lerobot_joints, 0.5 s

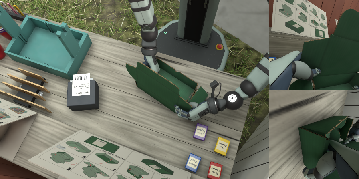R joints 121 -7 19 117 11 40 -77, 497 -89 30, 59 -42 -68, 32 90 -28, 40, tips 11 9 103, 18 61 105, 3 61 106, -9 39 52. L joints 84 40 55 75 -22 -23 -21, 596 92 93, -14 -90 -42, -98 19 -7, 0, tips 12 -35 104, 19 -44 105, 4 -45 105, -8 -37 47. Torso joints 675. Base. Camera 920 149 1111, -30 -22 -93, -36 93 -10
{"right_j1.pos": 120.7, "right_j2.pos": -7.0, "right_j3.pos": 19.4, "right_j4.pos": 117.2, "right_j5.pos": 11.1, "right_j6.pos": 40.3, "right_j7.pos": -77.5, "right_grip.pos": 49, "right_thumb_x.pos": 11.1, "right_thumb_y.pos": 8.6, "right_thumb_z.pos": 102.6, "right_index_x.pos": 17.5, "right_index_y.pos": 61.2, "right_index_z.pos": 104.9, "right_middle_x.pos": 3.1, "right_middle_y.pos": 60.9, "right_middle_z.pos": 105.5, "right_ring_x.pos": -9.4, "right_ring_y.pos": 38.8, "right_ring_z.pos": 51.6, "left_j1.pos": 84.0, "left_j2.pos": 40.4, "left_j3.pos": 55.1, "left_j4.pos": 74.8, "left_j5.pos": -22.5, "left_j6.pos": -23.0, "left_j7.pos": -20.8, "left_grip.pos": 0, "left_thumb_x.pos": 12.5, "left_thumb_y.pos": -35.0, "left_thumb_z.pos": 103.8, "left_index_x.pos": 19.2, "left_index_y.pos": -44.0, "left_index_z.pos": 104.9, "left_middle_x.pos": 4.4, "left_middle_y.pos": -44.6, "left_middle_z.pos": 104.7, "left_ring_x.pos": -8.4, "left_ring_y.pos": -36.6, "left_ring_z.pos": 47.0, "t1.pos": 675.4, "forward.pos": 0.0, "left.pos": 0.0, "turn_left.pos": 0.0}

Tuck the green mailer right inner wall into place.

{"right_j1.pos": 120.7, "right_j2.pos": -7.0, "right_j3.pos": 19.3, "right_j4.pos": 117.4, "right_j5.pos": 11.1, "right_j6.pos": 40.4, "right_j7.pos": -77.4, "right_grip.pos": 48, "right_thumb_x.pos": 11.1, "right_thumb_y.pos": 8.7, "right_thumb_z.pos": 102.6, "right_index_x.pos": 18.5, "right_index_y.pos": 59.4, "right_index_z.pos": 105.1, "right_middle_x.pos": 3.8, "right_middle_y.pos": 60.6, "right_middle_z.pos": 105.7, "right_ring_x.pos": -9.1, "right_ring_y.pos": 38.6, "right_ring_z.pos": 51.0, "left_j1.pos": 83.8, "left_j2.pos": 40.2, "left_j3.pos": 55.0, "left_j4.pos": 74.8, "left_j5.pos": -22.3, "left_j6.pos": -23.0, "left_j7.pos": -20.9, "left_grip.pos": 0, "left_thumb_x.pos": 15.0, "left_thumb_y.pos": -61.6, "left_thumb_z.pos": 89.2, "left_index_x.pos": 15.4, "left_index_y.pos": -26.2, "left_index_z.pos": 95.3, "left_middle_x.pos": 4.1, "left_middle_y.pos": -29.0, "left_middle_z.pos": 95.2, "left_ring_x.pos": -8.4, "left_ring_y.pos": -36.7, "left_ring_z.pos": 47.0, "t1.pos": 675.2, "forward.pos": 0.0, "left.pos": -0.1, "turn_left.pos": 0.0}
